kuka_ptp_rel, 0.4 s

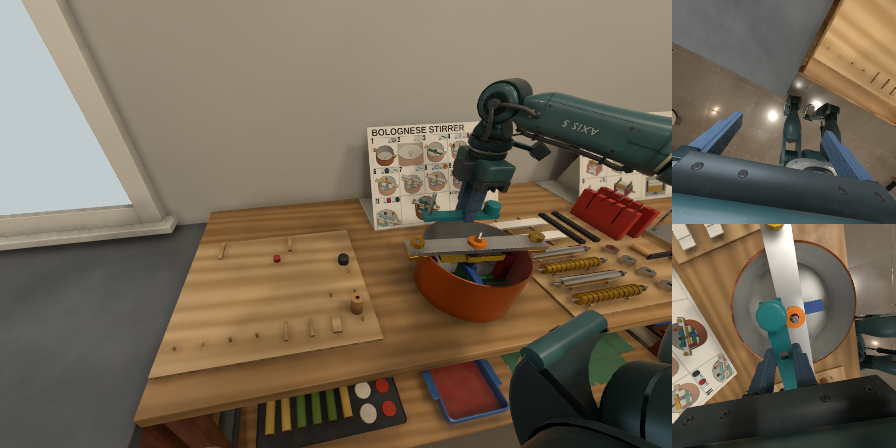R joints 130 78 -122 97 -81 98 126, 406 -459 187, -1 1 -100, -94 33 1, 23. L joints 130 64 -89 125 -53 109 -113, 291 248 310, 0 0 -100, 0 -100 0, 110. Torso joints 336. Base. Head -24 36. Camera 109 -36 479, 74 -33 -59, -41 -91 0

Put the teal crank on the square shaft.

R: PTP_REL {A1 -0.29, A2 1.75, A3 0.13, A4 -0.36, A5 -1.25, A6 0.03, A7 -0.96}
R: GRIP(12.7)
